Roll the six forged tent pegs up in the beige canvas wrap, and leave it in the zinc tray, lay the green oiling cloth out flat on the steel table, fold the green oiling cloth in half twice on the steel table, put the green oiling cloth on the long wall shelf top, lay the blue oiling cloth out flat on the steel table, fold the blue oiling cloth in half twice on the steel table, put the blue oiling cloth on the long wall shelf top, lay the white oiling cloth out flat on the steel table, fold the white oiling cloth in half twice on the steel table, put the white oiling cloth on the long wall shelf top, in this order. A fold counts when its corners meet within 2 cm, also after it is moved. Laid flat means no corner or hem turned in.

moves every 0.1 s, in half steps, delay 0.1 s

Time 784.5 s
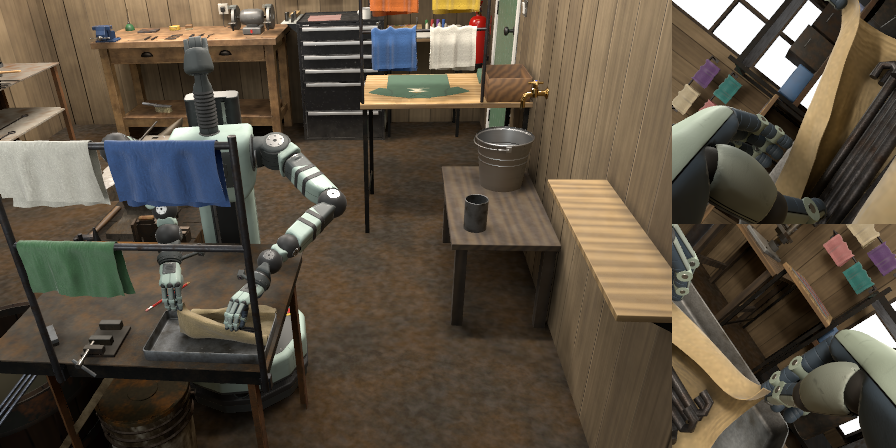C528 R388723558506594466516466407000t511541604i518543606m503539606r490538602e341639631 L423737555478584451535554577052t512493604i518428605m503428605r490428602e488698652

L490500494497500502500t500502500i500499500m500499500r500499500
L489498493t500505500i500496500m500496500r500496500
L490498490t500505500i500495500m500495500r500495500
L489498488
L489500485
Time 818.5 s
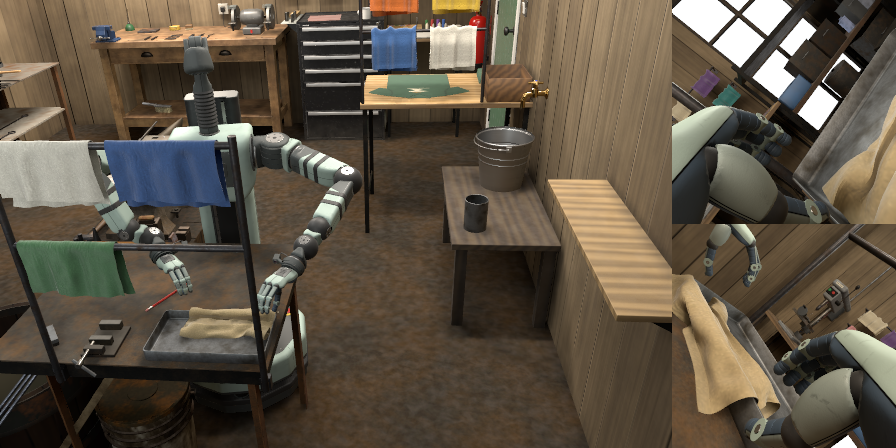C528 R384731588535583457548445432044t512511604i518567605m503567606r489568602e315650630 L446728561470583453544555571056t513494605i518426605m503426605r489426602e502684663

R500506491487486493500 L522500531489530509500t500497500i500503500m500503500r500502500
R500508491488486495500 L521500529491530508500t500504500i500499500m500502500r500502500
R501512493490486494500 L518504527492530507500
R502512492492484493500 L512508525492528507500t500501500i500501500r500501500
R504514491493484492500 L508518523495530507500i500501500m500501500r500501500
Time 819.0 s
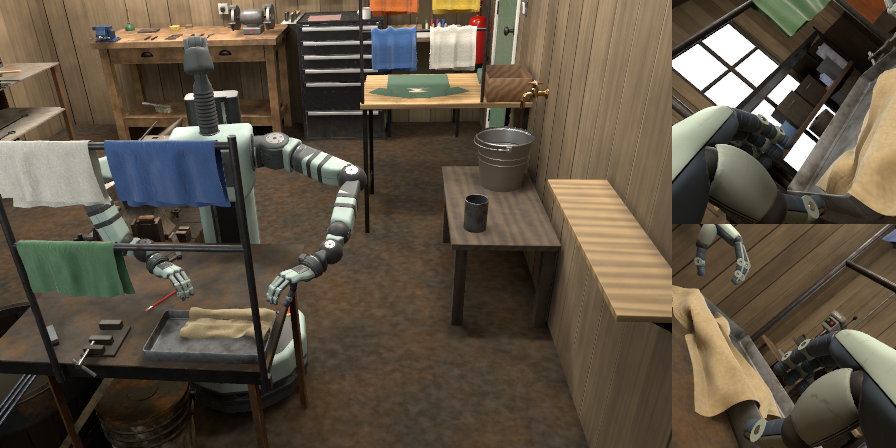C528 R385734585546576454554435446045t512511604i518567605m503568606r489568602e313661627 L452729570451576457557565550049t513491604i518430605m503430605r489429602e504687667

R506516490494484494500 L507528521495530507500t500499500i500502500m500502500r500502500
R506518490496486493500 L505530518497528506500t500496500i500502500
R507514492497488495500 L504528516496522505500t500499500i500501500
R504510495496490498500 L501520511498516504500
R502504499 L499512507499510503500
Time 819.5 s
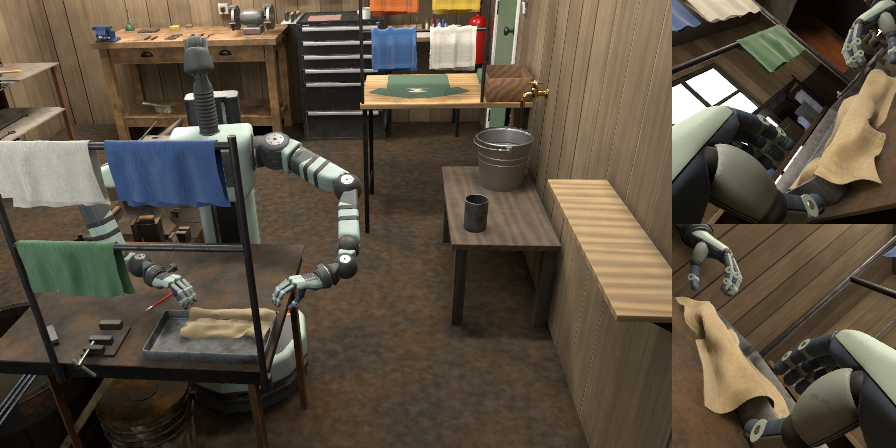C528 R387738582555572457556430456045t512511604i518567605m503568606r489568602e314668626 L454736574438572467563570534044t513489604i518432605m503432605r489431602e500692663

R500502500499498498500 L498504505
hold
hold
hold
L497500499
R500502500500498500500i500501500 L496502500
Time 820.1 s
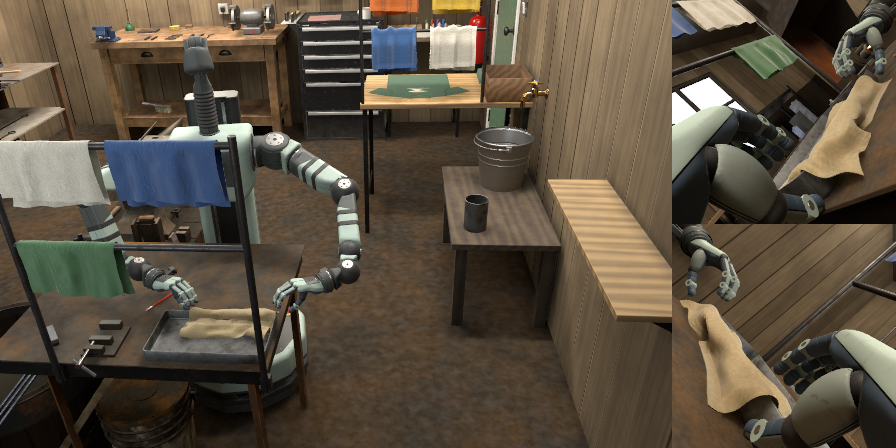C528 R387739582557571458557429458045t512511604i518567605m503568606r489568602e314670626 L454738575436571470564571531045t513489604i518432605m503432605r489431602e498694661

R502504496499496498500 L491506500498502501500
R505506493499496498500 L488510500498504501500
R507506492499494498500 L486510499
R508506491499494498500r500501500 L484510500498502501500t500501500i500499500
R509504492499494498500 L482508501499504503500
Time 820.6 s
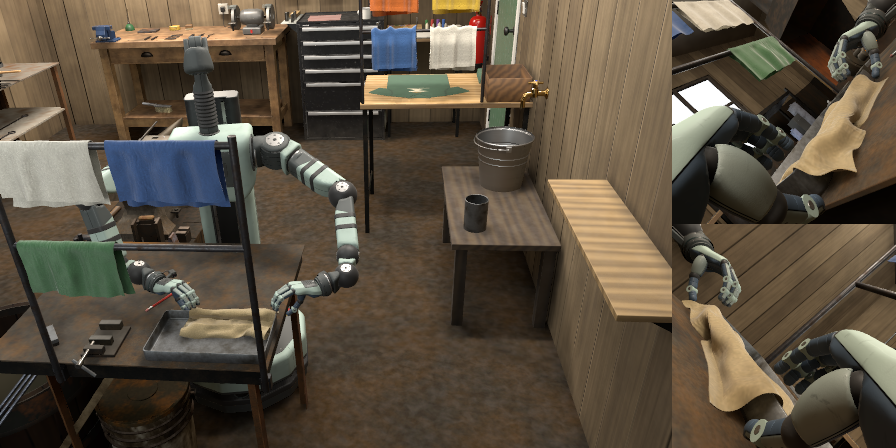C528 R389740580559570460558428461045t512511604i518568605m503568606r489568602e316673625 L452740575435570470564571529045t513489604i518432605m503432605r489431602e496696659

R512502493500494500500 L481504499
R512502493 L480500497
R515500494 L477500497
R515498494 L476500498
R513500495 L474500499t502496500
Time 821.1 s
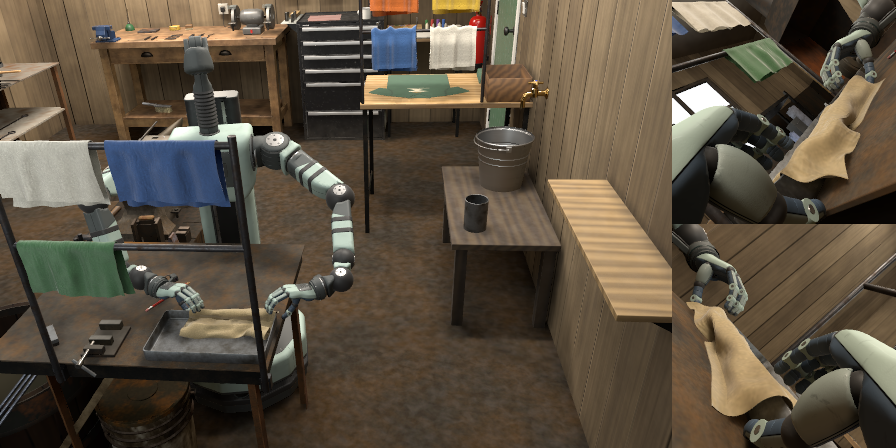C528 R393741577561570462559428463045t512511604i518568605m503568606r489569602e319674624 L448741574434569471564572528051t511494604i518431605m503432605r489431602e494697658

R512502498 L470502501
R513500499 L466504501t503491501
R513498499 L463504503t505488501
R512498500t500501500m500499500r500498500 L461506504t505495501i500501500m500501500r500501500
R506498503i500499500r500499500 L465506506t506488501i500504500m500502500r500505500
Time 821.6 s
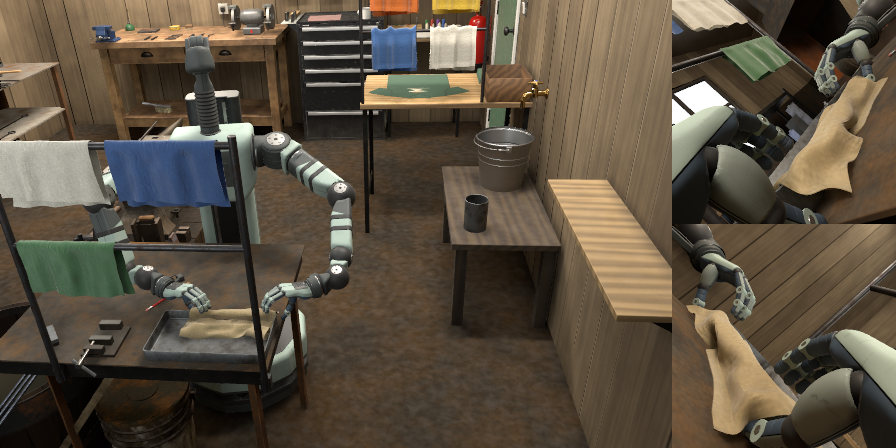C528 R397741577561570462559428463045t512511604i518568605m503568606r489569602e321674624 L446740574436571470565571529057t507501604i518431605m503432605r489431602e495695658

R502498508t500502500i500498500m500498500r500498500 L468506509r500506500
R498494513t501503500r500496500 L472502511t508486502
R498492517t501511499i500494499m500496499r500494500 L474498515499504507500t509486502
R496492518t500502500i500497500m500497500r500498500 L475496517
R496492518t500503500i500498500m500498500r500497500 L478494517
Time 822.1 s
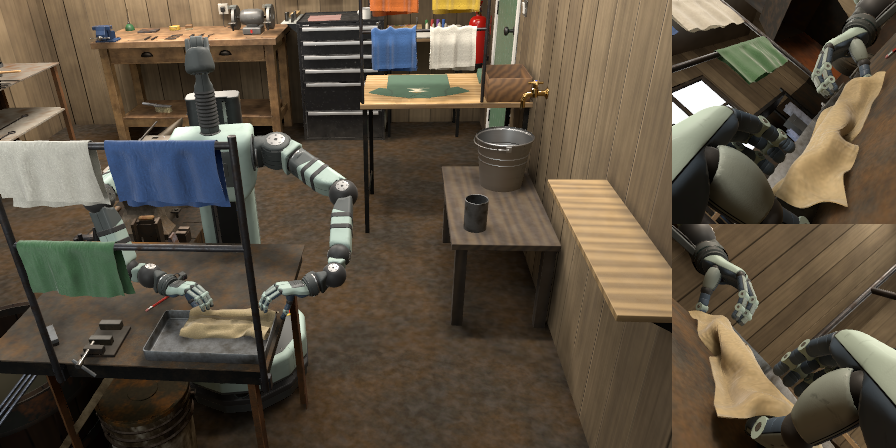C528 R398740579560570462559428462035t513517604i518564605m503565605r489564602e321673624 L444740575437571471566570528058t499504602i518435605m503434605r489437602e497693660

R495490516t500510498i500493499m500495499r500495500 L482492517
R495490516t500502500i500497500m500497500r500497500 L484490516
R494492515i499500500m500499500r500497500 L486492515
R494494510t500506499i500497500m500498500r500496500 L491494512t511488502
R497496506t500499500i500498500r500499500 Lt503492499i500504499m500503499r500502500
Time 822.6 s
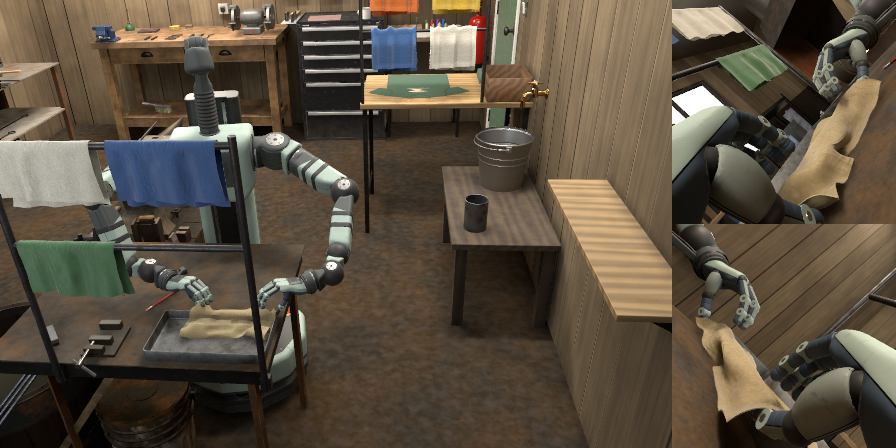C528 R397738583561570462559428462028t513520604i517560605m503561605r489559602e320671624 L441738578434570471564572527045t511492605i518435605m503434605r489437602e498693661

Rt500507499i500496500m500497500r500497500 L504498502t501501500i500502500m500501500
Rt500496501i500501500m500499500r500502500 Lt501500499i500504500m500504500r500503500
L499498503t500497500i500504501m500504501
Lt500494500m500505500
Li500502500m500504500
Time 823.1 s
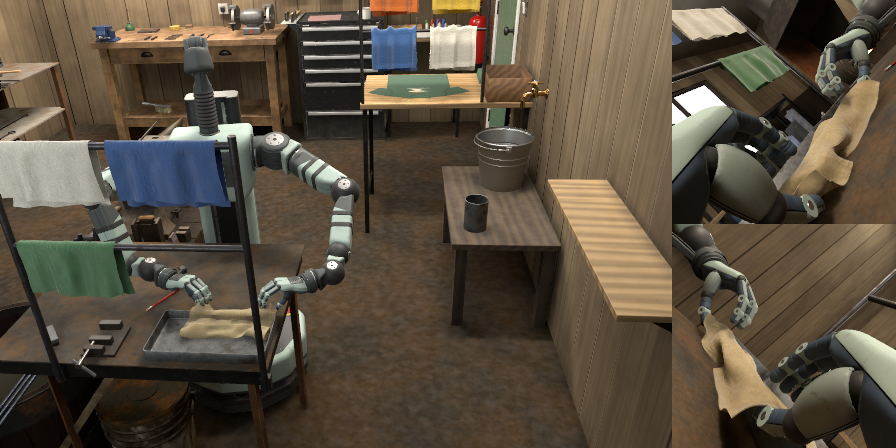C528 R397738584561570462559428462024t513522604i518558605m503559605r489558602e320670624 L442738579434569471564572528037t513488604i518440605m503438605r489440602e499694662

Lt500495500
Lt500495499i500505499r500502500
Lt501485497i500511498m500504499r500506500
Lt500499500i500499500m501500500r500500499
Lt500502501m500499500r500498500
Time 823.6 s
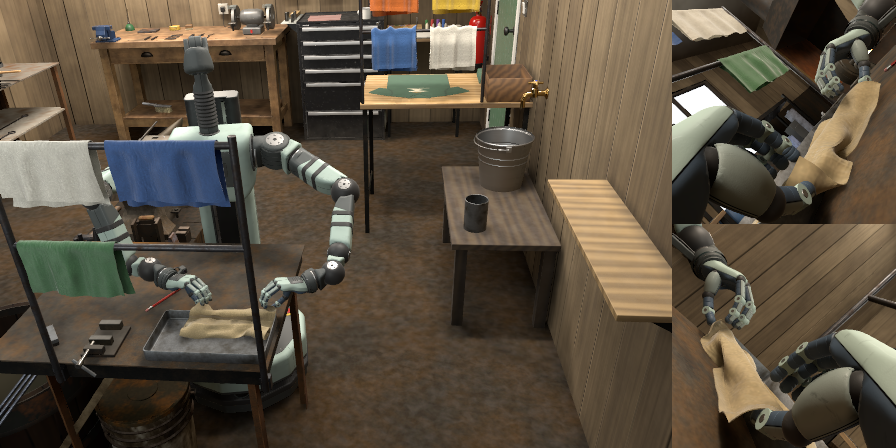C528 R397738584561570462559428462026t513520604i518559605m503559605r489559602e320670624 L442738579434569471564572528017t513475603i518448604m504443605r489444602e499694662

hold
hold
hold
R499498503497500499500 L497498502498500497500
R499498503497502499500t500504499r500497500 L495498503499500494500
R499500503498504501500t501510498i500496500m500498500r500495500 L495498503498498488500
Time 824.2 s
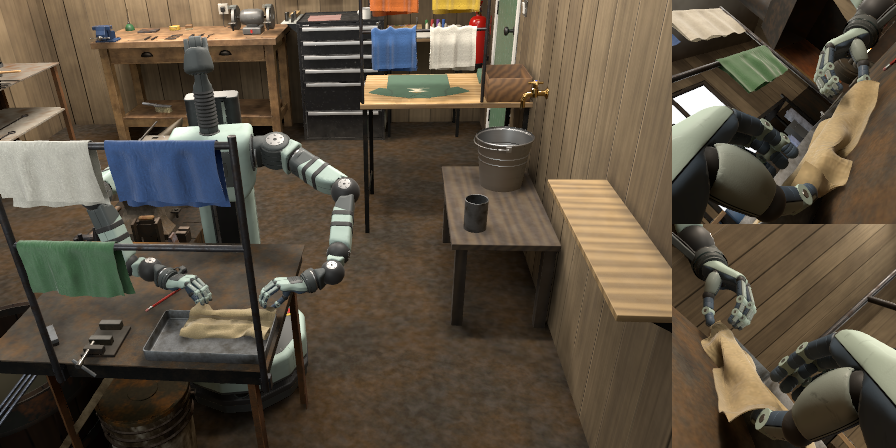C528 R397738584561569461558428463026t513521604i518559605m503559605r489559602e320671624 L442738579435571471565571527026t513480605i518442605m503441605r489441602e499693662

R499500503497506502500t500502500i500498500r500498500 L492498502496496484500t500501500i500499500
R498498505497506502500t500501500m500499500r500498500 L488496502494496478500e508478502
R498498505497506502500t500507498i500496499m500497499r500497500 L486496503495498475500
R498498504497508502500t500499500i500499500m500498500r500500499 L488496502492498474500
R500500504497508502500t500504500i500498500r500497500 L492498502492496474500t500499500i500501500
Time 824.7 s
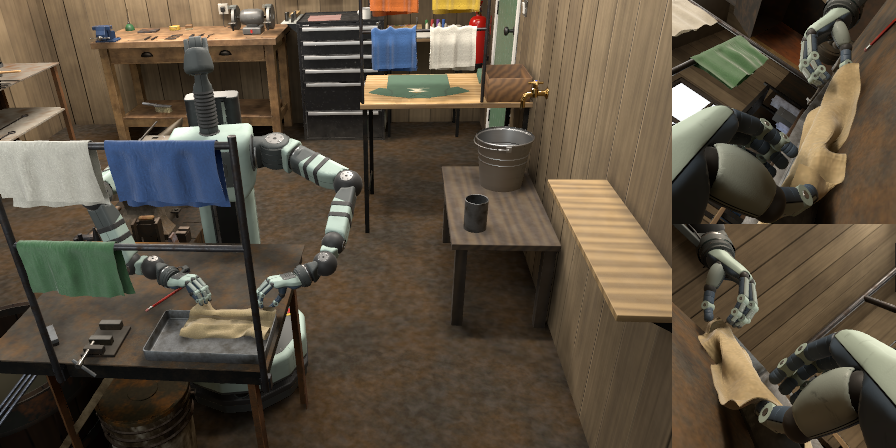C528 R397738584557569455558428461014t513528603i518554604m503555604r489554602e321671624 L440738579451580465577558526027t513480605i518441605m503441605r489441602e501686662

R500500504495508503500t499496502i500502501m500500501r500501500 L493500504495498475500
R500500504496508505500t500499501i500498500m500497500r500499500 L495500503497500474500t500498500m500501500r500502500
R498500505498506504500t500503499m500498499r500497500 L495500503499500473500t500496499i500502500r500504500
R498500505498506504500t501512496i500493498m500496498r500495500 L495500503499502473500t501490498i500505499m500503499r500506500
R498500504498508504500t500501500i500499500m500498500r500498500 L495502503499502473500t500498500i500502500m500502500r500502500
